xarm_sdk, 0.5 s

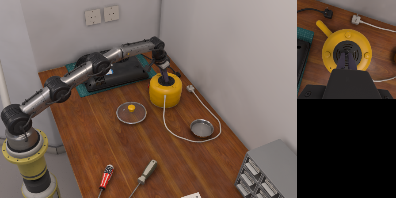R 704 141 881, 29 6 -96, 20 -98 0, 7. Camera 56 -957 1934, 33 65 -69, 90 -42 3
arm.set_servo_cartesian([704.2, 141.4, 880.5, 179.8, -17.2, 11.6])
arm.set_gripper_position(78)

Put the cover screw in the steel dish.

arm.set_servo_cartesian([701.8, 139.5, 894.0, 179.9, -18.1, 11.1])
arm.set_gripper_position(5)
